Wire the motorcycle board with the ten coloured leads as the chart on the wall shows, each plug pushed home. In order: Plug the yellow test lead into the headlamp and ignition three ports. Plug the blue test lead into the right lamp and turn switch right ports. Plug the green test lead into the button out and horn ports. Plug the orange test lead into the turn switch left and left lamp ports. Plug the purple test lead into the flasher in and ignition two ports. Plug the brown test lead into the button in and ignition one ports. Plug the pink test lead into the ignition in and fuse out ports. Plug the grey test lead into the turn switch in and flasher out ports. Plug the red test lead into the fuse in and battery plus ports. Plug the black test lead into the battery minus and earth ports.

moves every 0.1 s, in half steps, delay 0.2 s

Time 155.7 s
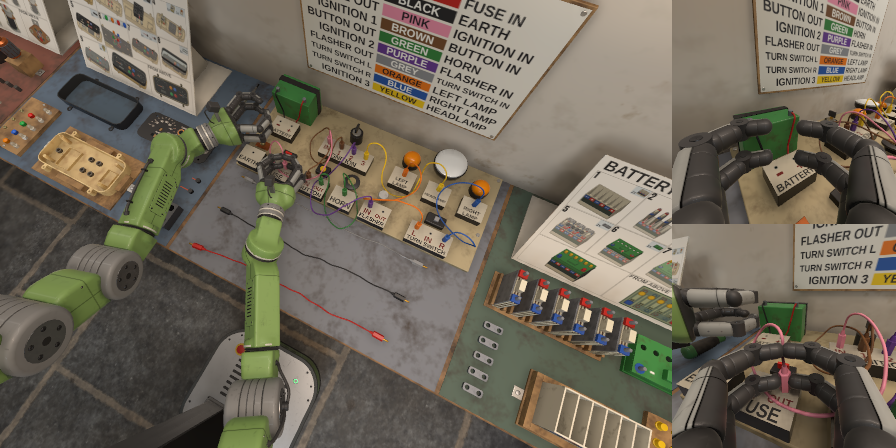C571 R463682358511512599599500489000t519493631i518505632m482511631r482489631e463665219 L453671387585505552552500415023t518519630i518480631m482481630r482519631e385657279

R501500497t500492499i500507497m500502498r500498498 L497500488510514511500
Rt500488500i500514499m500508500r500492500 L495500485513520514500
Rt500487501i500516500m500509500r500491500 L494500483514522515500
R501496493t500493500i500511501r500492501 L491500482515522517500
R498486477t500498500i500504500m500503500r500497500 L493500481515524517500
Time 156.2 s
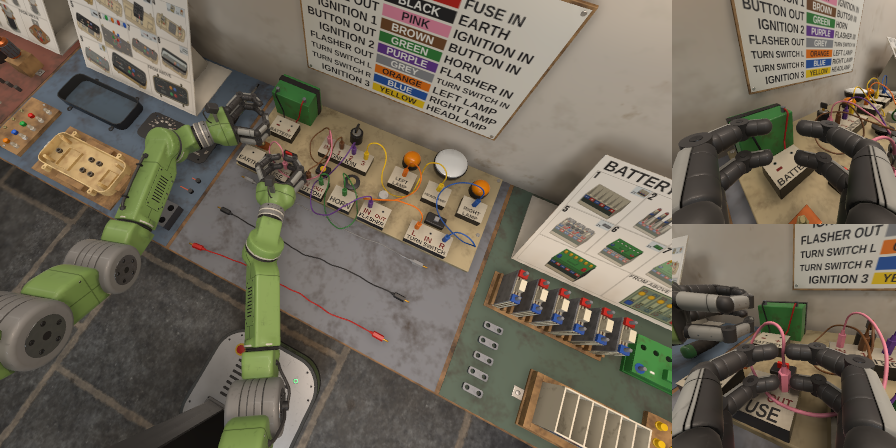C571 R463683358511512599599500489017t519483631i518515630m482517630r482484630e463665219 L452672384591509541540513409023t518519630i518480631m482481630r482519631e384655282

R497476457 L493498481515524517500
R505466442499494494500m500499500r500501500 L493498481515524517500
R514462440497486488500 L494498483514522515500
R520466457497484488500 L498498486511518513500
R522474476498486487500 L497498488510514511500
